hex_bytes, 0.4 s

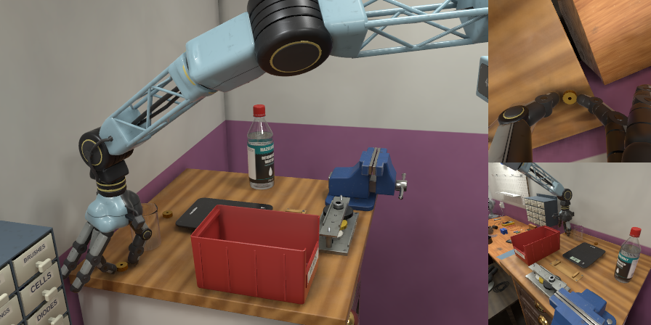R -304 620 1015, -4 100 4, -75 0 -67, 30, tips 0 -30 175, 30 120 161, 0 23 176, -30 120 161. Camera 643, -2 36 93, 100 5 0

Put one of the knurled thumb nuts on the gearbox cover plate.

7FF802809800800800BD78007C68178008317CD800856818800801801
